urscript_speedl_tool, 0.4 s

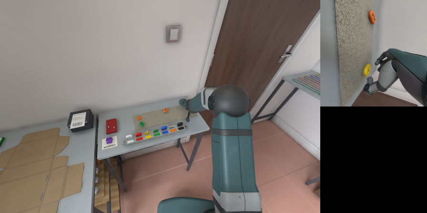R 201 660 687, 50 73 46, -68 0 74, 29, tips 16 17 107, 16 78 108, 6 43 74. Base. Head 7 44. Camera 683, 0 69 72, 100 0 0

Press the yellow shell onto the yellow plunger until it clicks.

speedl(in_tool([0.031, -0.001, 0.032, 0.00, 0.00, 0.00]), a=5)
rq_move(179)
set_thumb([0.000, 0.000, 0.000])
set_index([0.000, 0.000, 0.000])
set_middle([0.000, 0.000, 0.000])
set_base([0.000, 0.000, 0.000])
set_head([0.00, 0.00])
